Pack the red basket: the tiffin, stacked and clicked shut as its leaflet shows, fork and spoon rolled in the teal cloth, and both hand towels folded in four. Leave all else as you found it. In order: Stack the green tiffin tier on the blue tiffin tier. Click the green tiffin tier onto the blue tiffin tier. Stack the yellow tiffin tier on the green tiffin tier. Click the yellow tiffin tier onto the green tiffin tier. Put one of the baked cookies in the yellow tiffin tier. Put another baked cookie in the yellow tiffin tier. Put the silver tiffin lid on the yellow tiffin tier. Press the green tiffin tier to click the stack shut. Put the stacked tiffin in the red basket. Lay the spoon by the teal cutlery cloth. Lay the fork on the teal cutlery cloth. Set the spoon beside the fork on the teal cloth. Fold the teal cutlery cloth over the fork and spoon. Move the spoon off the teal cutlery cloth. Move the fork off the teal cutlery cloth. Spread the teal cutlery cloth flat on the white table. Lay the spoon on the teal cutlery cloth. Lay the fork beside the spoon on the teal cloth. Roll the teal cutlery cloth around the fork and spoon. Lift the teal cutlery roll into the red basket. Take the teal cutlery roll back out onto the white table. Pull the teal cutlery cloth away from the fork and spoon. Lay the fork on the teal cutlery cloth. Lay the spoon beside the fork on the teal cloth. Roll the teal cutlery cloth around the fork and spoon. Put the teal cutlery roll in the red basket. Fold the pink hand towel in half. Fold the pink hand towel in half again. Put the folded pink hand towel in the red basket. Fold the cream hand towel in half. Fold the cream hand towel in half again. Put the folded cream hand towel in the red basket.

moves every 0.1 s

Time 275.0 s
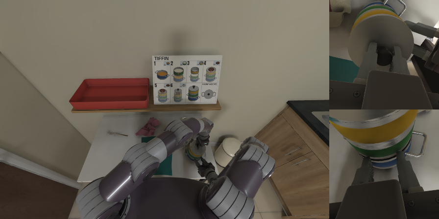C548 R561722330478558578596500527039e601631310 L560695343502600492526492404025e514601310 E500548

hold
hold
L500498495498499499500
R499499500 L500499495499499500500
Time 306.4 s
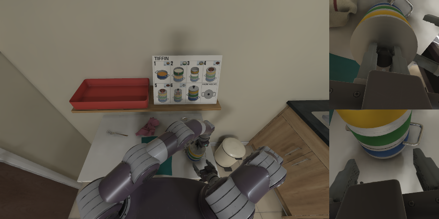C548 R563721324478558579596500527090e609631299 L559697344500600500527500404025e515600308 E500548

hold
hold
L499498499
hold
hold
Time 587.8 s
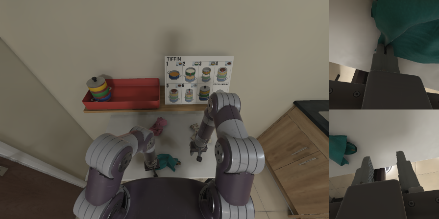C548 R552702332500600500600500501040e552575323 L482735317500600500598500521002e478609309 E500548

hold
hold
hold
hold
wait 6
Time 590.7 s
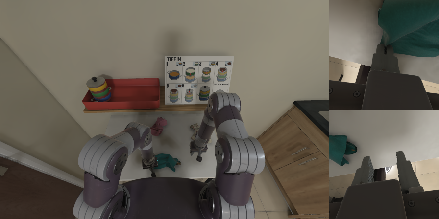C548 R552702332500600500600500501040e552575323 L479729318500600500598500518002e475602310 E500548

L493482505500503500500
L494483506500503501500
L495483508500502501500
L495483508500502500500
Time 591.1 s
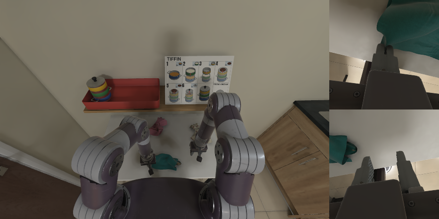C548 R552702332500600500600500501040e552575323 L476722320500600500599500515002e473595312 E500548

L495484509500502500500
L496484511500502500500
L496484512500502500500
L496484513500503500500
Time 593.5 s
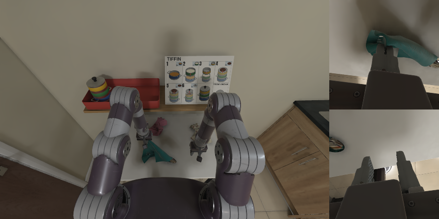C548 R552702332500600500600500501040e552575323 L469698352499600509600500502002e466575329 E500548

R494502500501492500500
R489502501502488501500
R485503501503485501500
R483504501504483501500
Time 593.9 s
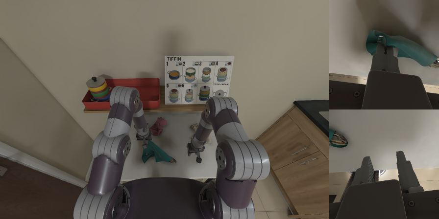C548 R547703333499600503598500520040e549577319 L469698352500600509600500502002e466575329 E500548

R483505501504482501497
R482505502503482502500
R481505502503483502500
R480505502503483502500
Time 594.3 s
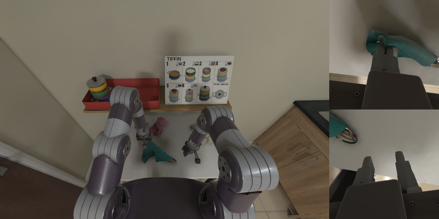C548 R539706334495600507590501544037e545581312 L469698352500600509600500502002e466575329 E500548

R480505501503483501500
R479505501504482501500
R479506501504482502500
R477506501503483503500
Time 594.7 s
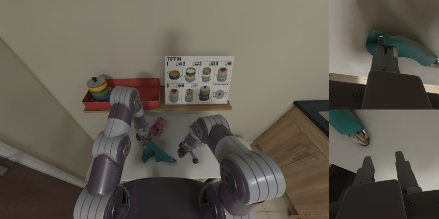C548 R531709334491599510575500566037e541586306 L469698352500600509600500502002e466575329 E500548

R475506501502483503497e492511494
R473506501501482503500e489510501
R471506501501483503500e488510502
R469506501502483503500e487511501
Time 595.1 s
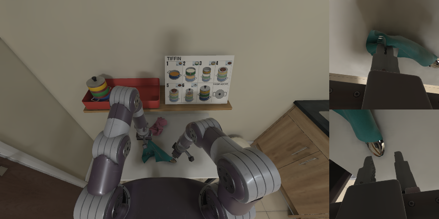C548 R521711335486599509559501581034e536589305 L469698352500600509600500502002e466574329 E500548

R468507500502482504500e487512502
R468507500501482504500e486512504
R469508500501483503497e487512504
R470508500502483503500 Le500500503
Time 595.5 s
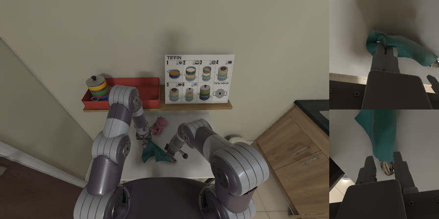C548 R506714334479598506533501594031e530593306 L469697352500600509600500502002e466573328 E500548

R472508500502483504500
R475509500501483504500
R478511499501483503500
R480511500501487502500
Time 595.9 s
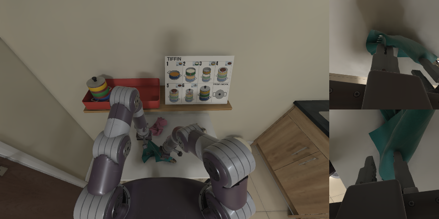C548 R496719334474597503512500599031e526601306 L469698352500600509600500502002e466575329 E500548

R483512500501491501497
R486513500500494501500
R488513499500495501500
R491512499500496501500
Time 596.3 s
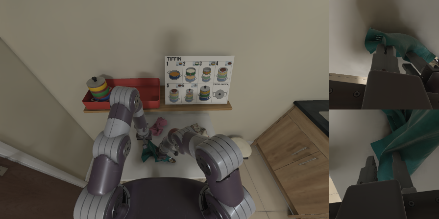C548 R489725334473596500500500600028e522608307 L469698352500600509600500502002e467575329 E500548

R494509499
R497504499501499500500
hold
hold
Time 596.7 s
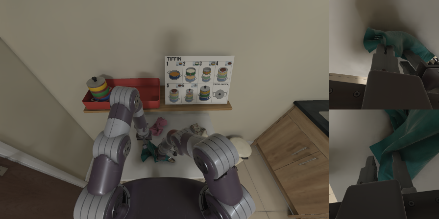C548 R488727334473596500498500600028e521610307 L469698352500600509600500502002e467575329 E500548

hold
L501499499
hold
R501499500
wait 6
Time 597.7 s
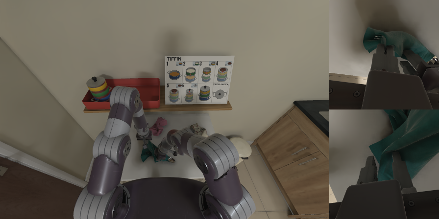C548 R488727334473596500498500600028e521610307 L469698352500600509600500502002e467575329 E500548

R504496497
R507492495 L500498498
R511487494 L499497498
R514485493500500500503 L499497498
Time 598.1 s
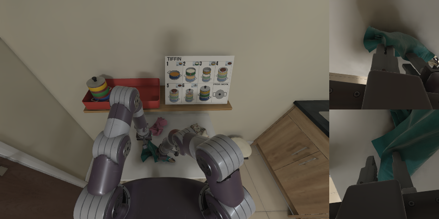C548 R490725333473596500498500600028e523607306 L469698352500600509600500502002e467574329 E500548

R516484493e509482500 L499496498500501500500e498500500
R516485493499500500500e507482502 L498496498
R515487495499500499500e507484502 L497495498e498499499
R514488496e506486502 L496495498
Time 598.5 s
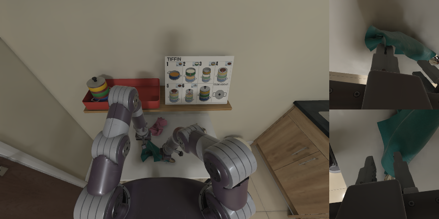C548 R497719331473596500499500600031e527600305 L468697352500600509600500501002e466573328 E500548

R514489496500500498500 L496493497
R514489497500500498503 L495492497
R514490497 L494492497
R514490498500500499500 L494491498
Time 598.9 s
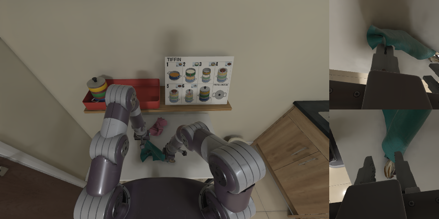C548 R503715330474597499498500600034e530596305 L466695351500600509600500501002e464571327 E500548

R513491497500500498500 L493491498
R513491498 L492490498
R513490498500500498500 L492489497
R513491497 L492489497
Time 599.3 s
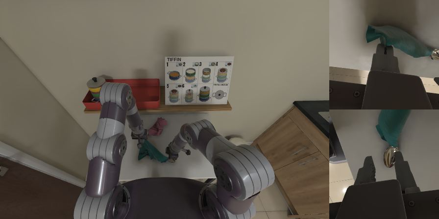C548 R509711330476597500498500600034e533591305 L463691350500600509600500501002e461568326 E500548

R513492497 L492489498
R513492498500500498503 L492489498
R513491499 L491489497
R513492498500500498500 L491489497
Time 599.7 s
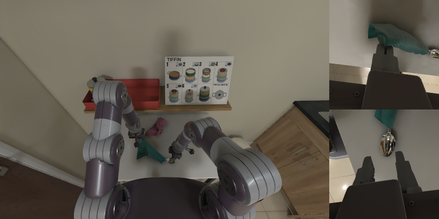C548 R513708330478598500499500600037e535587304 L460687349500600509600500501002e458564323 E500548

R513492497 L491489497
R513492497500500498500 L491489497
R513492498500500498500 L491489497
R513493498500500498500 L491489497
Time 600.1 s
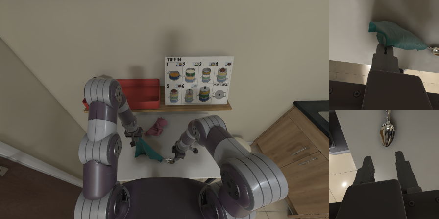C548 R519705329480598500499500600037e538584304 L456683348500600509600500501002e455560320 E500548

R513493497500500498500 L490488497
R513493498500500498503 L489488496
R513493498500500498500 L489487496
R513493498500500498500 L489487496
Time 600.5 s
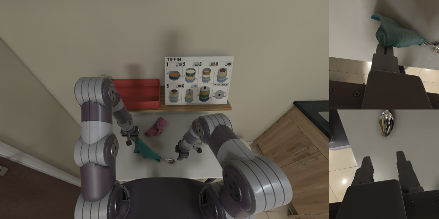C548 R525702329483599500499500600040e541581303 L451678347500600509600500501002e452556317 E500548

R513494498500500498500 L489486496
R512494498500500498500 L489487496
R510495498 L491489497
R507496499500500499500 L493492498
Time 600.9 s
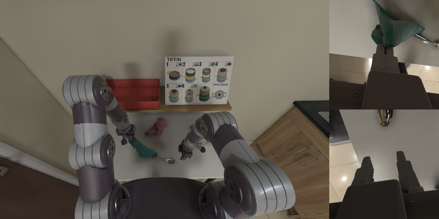C548 R530700328485599500499500600040e543578303 L447673346500600509600500501002e450553313 E500548

R504498499 L496495498
hold
hold
hold
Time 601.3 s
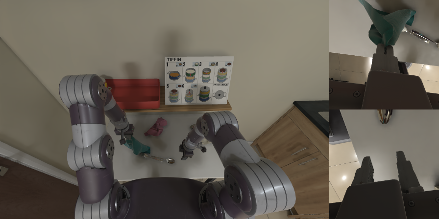C548 R531699328486599500499500600040e543577303 L446672346500600509600500501002e449552312 E500548

hold
hold
hold
hold
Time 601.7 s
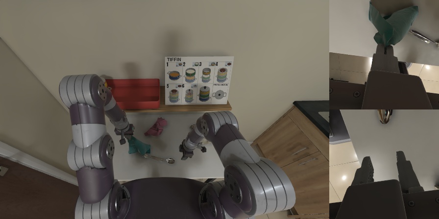C548 R531699328486599500499500600040e543577303 L446672346500600509600500501002e449552312 E500548

hold
hold
hold
hold
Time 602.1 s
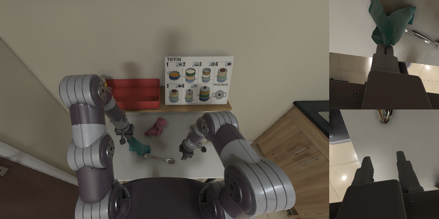C548 R531699328486599500499500600040e543577303 L446672346500600508600500501002e449552312 E500548

hold
hold
hold
hold
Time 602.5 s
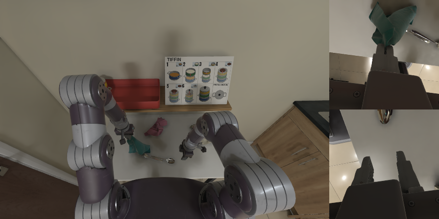C548 R531699328486599500499500600040e543577303 L446672346500600509600500501002e449552312 E500548

hold
hold
hold
hold
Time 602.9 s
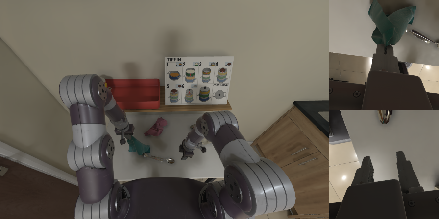C548 R531699328486599500499500600040e543577303 L446672346500600509600500501002e449552312 E500548

hold
hold
hold
hold
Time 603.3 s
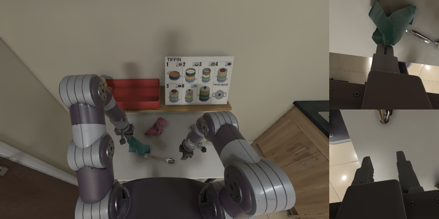C548 R531699328486599500499500600040e543577303 L446672346500600508600500501002e449552312 E500548

hold
hold
hold
hold
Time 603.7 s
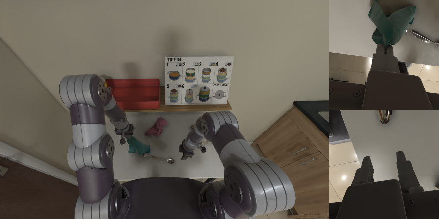C548 R531699328486599500499500600040e543577303 L446672346500600508600500501002e449552312 E500548

hold
hold
hold
hold
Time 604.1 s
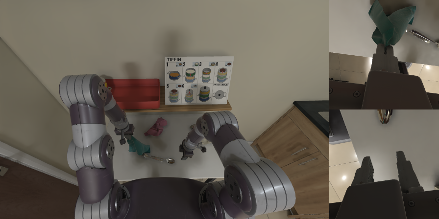C548 R531699328486599500499500600040e543577303 L446672346500600509600500501002e449552312 E500548

hold
hold
hold
hold
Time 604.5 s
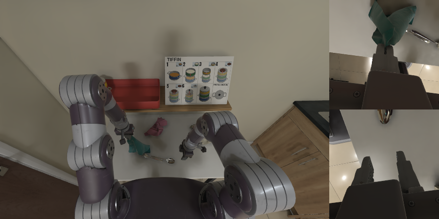C548 R531699328486599500499500600040e543577303 L446672346500600509600500501002e449552312 E500548

hold
R501499499
R501497499500500501500 L500494499
R501494499500500503500 L500487498
R501490499500500504500 L501479496501500500500
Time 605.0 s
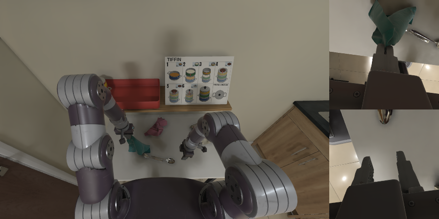C548 R531699328485599500498500600040e544577302 L446670345500600508600500501002e449550310 E500548

R502487499500500506503 L502475494
R501486499500500506500 L502473494501500500500
R500486499500500507504 L502473494
R499487499500500507500 L502473495
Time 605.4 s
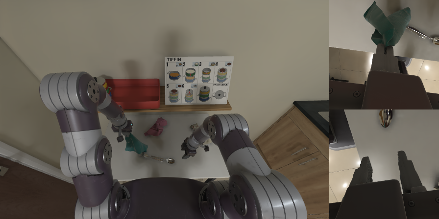C548 R531693328475597500498500600044e548575298 L446659343500599510600500501002e450543301 E500548

R499487499500500507500 L503474495500500500500
R498487499499500507500 L503475494501500500500
R497487499499500508504 L504476493
R495487500500500510500 L505476493501500500500
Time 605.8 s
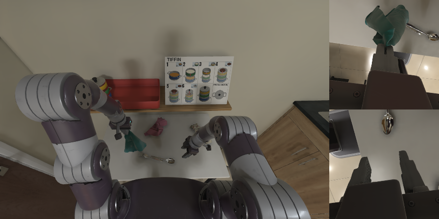C548 R530687328465594499499500600048e550573295 L448648341500599511600500501002e452538291 E500548

R494488501500500510500 L506476493501500500500
R493488501500500510500 L507477492502500500500
R492488501500500510500 L508478492
R493490501500500508500 L507482493
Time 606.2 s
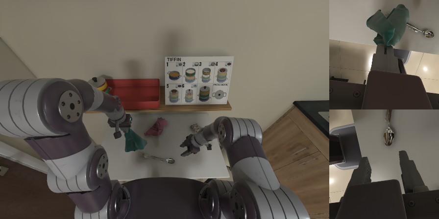C548 R528683329453589499499500600048e553573294 L450640339500599514600500501002e454534281 E500548

R494493501500500506503e504492514 L505487495e501499492
R497496500 L503494497e501501491
L501498499501500500500
hold
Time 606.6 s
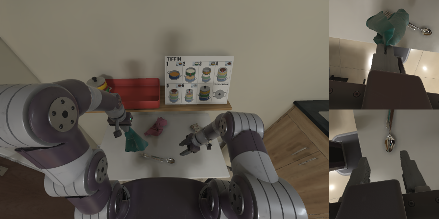C548 R526680329447585499499500600051e554570297 L452635337500599514600500501002e454533277 E500548

hold
hold
hold
hold
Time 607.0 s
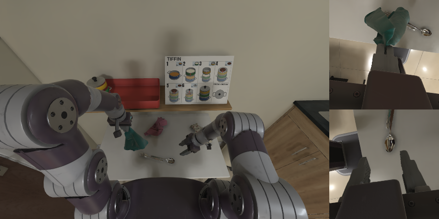C548 R526680330447585499499500600051e554570297 L452635337500599514600500501002e454533277 E500548

hold
hold
hold
B500506500
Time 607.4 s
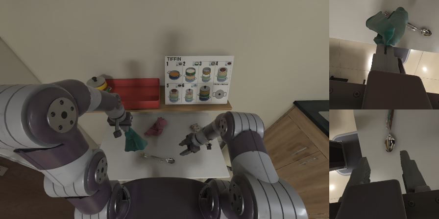C548 R526680330447585499499500600051e554570297 L452635337500599514600500501002e454533277 E500548

B499518500
B498534500
L493500499500500499500 B497546500
B497555499
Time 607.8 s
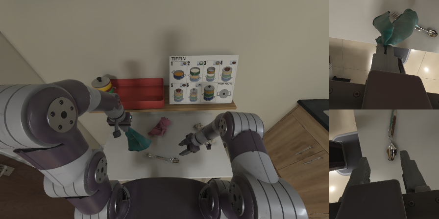C548 R524680330447585499498500600051e551570297 L450635337499599514600501501002e452533277 E500548

B497557499
B497553500
B497544500
B498530500
